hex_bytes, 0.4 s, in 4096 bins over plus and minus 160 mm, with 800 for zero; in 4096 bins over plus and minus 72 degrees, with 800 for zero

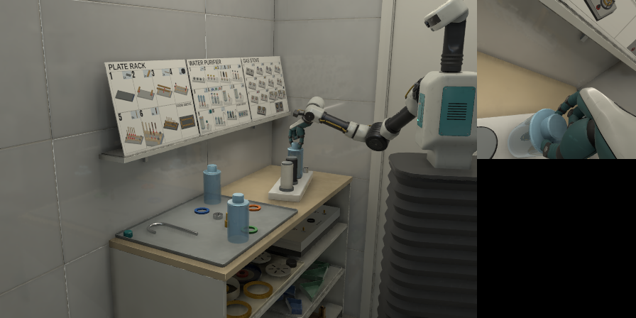R 278 453 2153, 1 100 0, -58 0 82, 24, tips 18 22 124, 16 77 125, 7 45 63, -10 43 56, -22 42 51. Base. Camera 654, 0 24 97, 100 0 0

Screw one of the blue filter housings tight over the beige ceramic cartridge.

7FC7FA8048007FA398C647DB8188007F88068038007F288D8027D68838047E486C800800800
